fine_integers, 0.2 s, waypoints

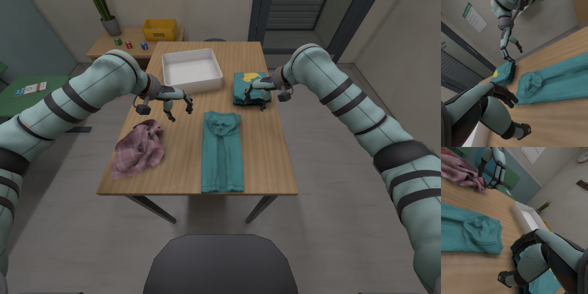R 583 -118 920, -2 5 -100, 67 75 3, 44, tips 12 11 104, 18 68 105, 3 67 105. L 524 126 932, -3 -5 -100, -62 79 -2, 43, tips 13 -11 104, 18 -67 105, 3 -68 105. Base. Head 0 48. Camera 157 0 1318, 54 0 -84, 0 -100 0
58274,-11782,92021,-11061,-28982,-668,4411,1233,1080,10412,1769,6753,10547,344,6749,10530,52362,12613,93204,10127,-29267,582,4348,1252,-1147,10436,1797,-6738,10528,324,-6772,10528,0,0,0,14,8362

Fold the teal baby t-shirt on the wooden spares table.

58886,-10629,91262,-13110,-27938,-1027,4394,1238,1065,10412,1769,6772,10549,346,6755,10526,54687,10988,92248,12357,-28316,1010,4382,1260,-1121,10436,1795,-6758,10529,325,-6785,10528,61,77,0,22,8362
